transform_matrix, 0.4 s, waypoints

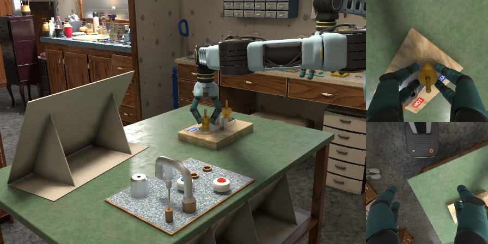R 343 61 1085, 0 0 -100, 0 100 0, 112, tips 19 -66 131, 19 66 131, -19 66 131, -19 -66 131. L 536 387 925, 0 0 -100, 49 87 0, 28, tips 18 22 131, 19 -22 131, -19 -22 131, -19 22 131. Base. Camera -618 1008 1356, 86 -40 -32, -43 -90 -3
right matrix: -1.000 0.000 -0.002 0.343 0.000 1.000 -0.002 0.061 0.002 -0.002 -1.000 1.085; gripper: 0.112; thumb: 0.019 -0.066 0.131; index: 0.019 0.066 0.131; middle: -0.019 0.066 0.131; ring: -0.019 -0.066 0.131
left matrix: -0.874 0.486 -0.004 0.536 0.486 0.874 0.003 0.387 0.005 0.001 -1.000 0.925; gripper: 0.028; thumb: 0.018 0.022 0.131; index: 0.019 -0.022 0.131; middle: -0.019 -0.022 0.131; ring: -0.019 0.022 0.131
base: 0.000 0.000 0.000

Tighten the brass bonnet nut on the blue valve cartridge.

right matrix: -1.000 0.000 -0.003 0.343 0.000 1.000 -0.001 0.061 0.003 -0.001 -1.000 1.085
left matrix: -0.996 -0.094 -0.006 0.537 -0.094 0.996 0.000 0.388 0.006 0.000 -1.000 0.925; gripper: 0.001; thumb: 0.018 0.011 0.129; index: 0.019 -0.009 0.128; middle: -0.019 -0.009 0.128; ring: -0.019 0.010 0.127
